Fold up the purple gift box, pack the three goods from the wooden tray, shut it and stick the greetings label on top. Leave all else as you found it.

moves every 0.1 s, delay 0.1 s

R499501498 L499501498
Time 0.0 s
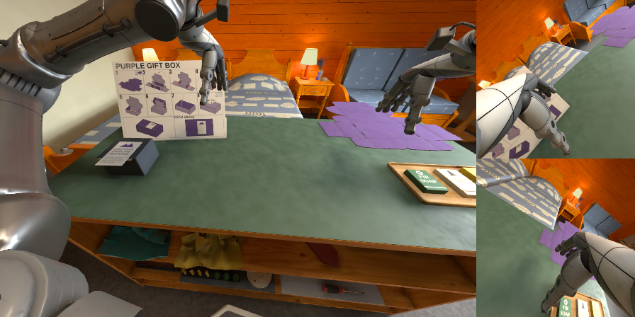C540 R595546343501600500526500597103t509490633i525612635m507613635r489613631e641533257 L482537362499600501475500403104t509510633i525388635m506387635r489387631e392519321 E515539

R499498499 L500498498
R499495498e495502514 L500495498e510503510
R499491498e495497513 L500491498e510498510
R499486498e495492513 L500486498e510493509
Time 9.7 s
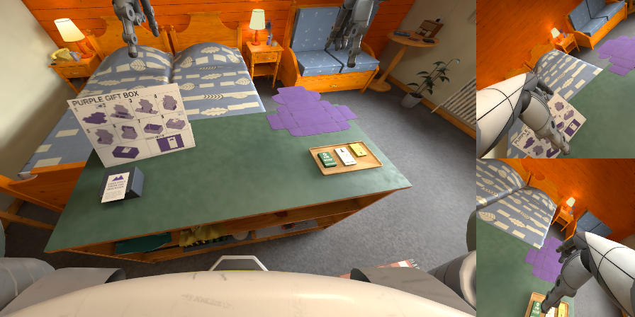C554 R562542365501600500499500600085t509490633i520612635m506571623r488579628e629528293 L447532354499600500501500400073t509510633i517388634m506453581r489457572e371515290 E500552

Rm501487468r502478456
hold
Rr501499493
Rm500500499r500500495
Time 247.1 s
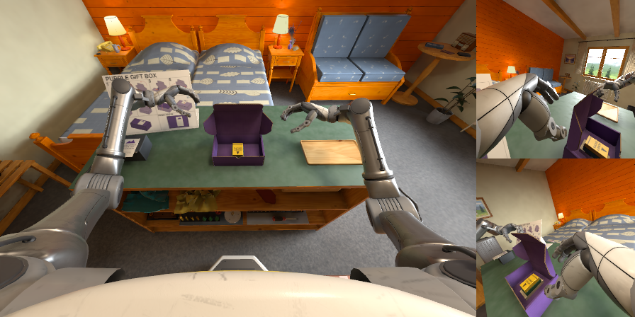C553 R551610383420556478463483591060t512513634i525589635m507589635r488589631e607618288 L449602397580558485458536417060t512487634i525411636m506412635r489411631e396611301 E500552

R475510539488506507500 L505520504482494496500
R473510532490505506500 L505519504482494495500
R472511519492504505500 L507518503483494495500
R473510508494503504500 L511516502485495496500
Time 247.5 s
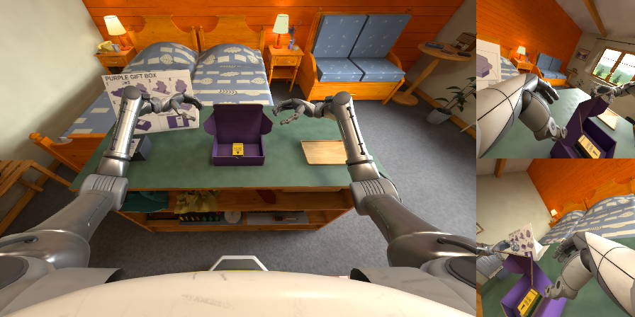C553 R542614398413542475471497596060t512513634i525589635m507589635r488589631e598614300 L452610399585547478468515406060t512487634i525411636m506412635r489411631e399613300 E500552

R482506501 L520513501489496497500
R493502499 L525511500493497497500
L518507499497498498500
R500501498500501500500 L508503499499499499500
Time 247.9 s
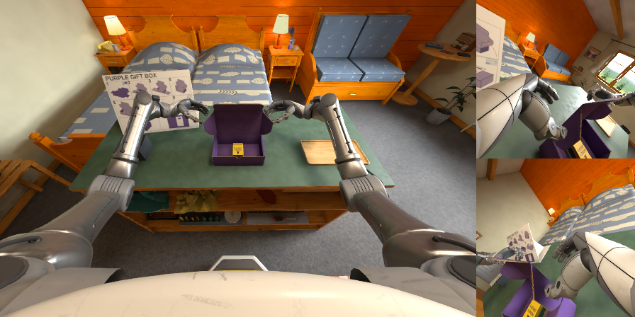C553 R535616400411537474473501596060t512513634i525589635m507589635r488589631e593615302 L459615400589538476474500404060t512487634i525411636m506412635r489411631e403615301 E500552

hold
L499500499
R500500499
hold
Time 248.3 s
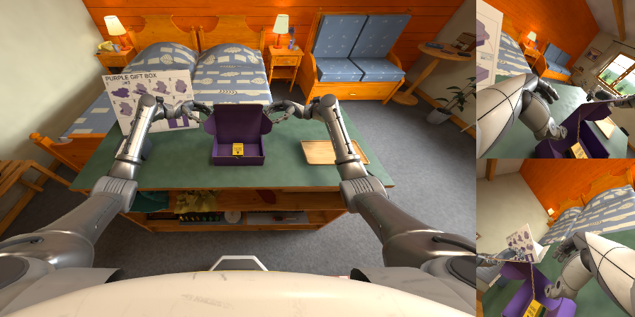C553 R534616400410537475474501596060t512513634i525589635m507589635r488589631e593616301 L461616400590537476475499403060t512487634i525411636m506412635r489411631e404616300 E500552

R497500496 L503500496
R492500491 L508500491
R487500488 L513500487
R484500488 L516501488
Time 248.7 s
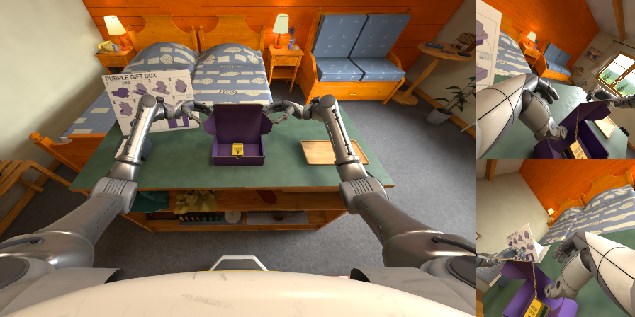C553 R533616399410537475474501596060t512513634i525589635m507589635r488589631e593617300 L462616399590537476475499403060t512487634i525411636m506412635r489411631e404617299 E500552

R483500491 L517500491
R482501495e489504502 L518501495
R482501498 L518501498t500499500
R483501501t500501500 L517501501
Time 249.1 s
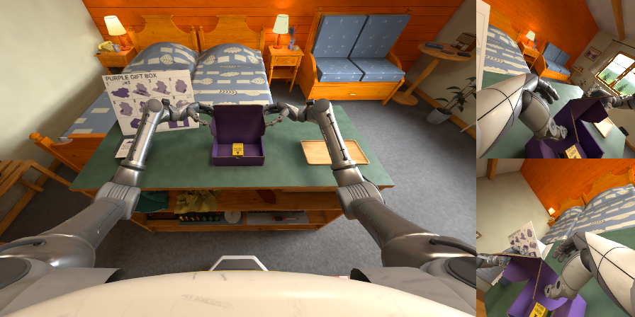C553 R526616396411537475474501596060t512512634i525589635m507589635r488589631e590620298 L469616395590537476475499403060t512488634i525411636m506412635r489411631e406620297 E500552

R487501502 L514500502
R493501501 Lt500498499
R497500499t500502500 Lt500497499
hold
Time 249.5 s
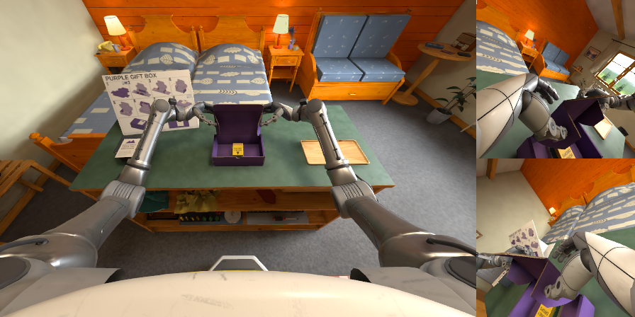C553 R521616396411537475473501596060t512512634i525589635m507589635r488589631e587620299 L474616396590537476474499403061t512488634i525411636m506412635r489411631e409620299 E500552

Rt500502500
Rt500501500i500498500m500499500r500499500 Li500501500m500501500r500501500
R499501499i500495500m500495500r500495500 L501501499t500499501i500505500m500505500r500505500
Rt500499500 Lt500500501
